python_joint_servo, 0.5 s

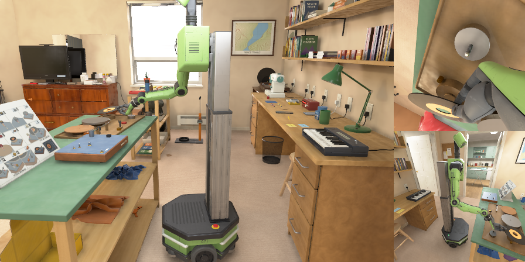R joints -1 27 82 -30 -147, 553 -435 82, 94 -33 6, 5 -2 -100, 0, tips 16 40 124, 17 52 124, 6 45 62, -10 43 56. Torso joints 800. Base. Camera 214 1620 475, -12 -96 -27, -99 12 0
arm.servo_j([-0.020, 0.473, 1.440, -0.519, -2.563])
arm.gripper.move(0.000)
arm.move_thumb(0.016, 0.040, 0.124)
arm.move_index(0.017, 0.052, 0.124)
arm.move_middle(0.006, 0.045, 0.062)
arm.move_ring(-0.010, 0.043, 0.056)
torso.move(0.800)
base.move(0.000, 0.000, 0.000)

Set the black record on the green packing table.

arm.servo_j([-0.042, 0.556, 1.689, -0.768, -2.462])
arm.move_thumb(0.017, 0.050, 0.120)
arm.move_index(0.018, 0.044, 0.121)
arm.move_middle(0.006, 0.044, 0.063)
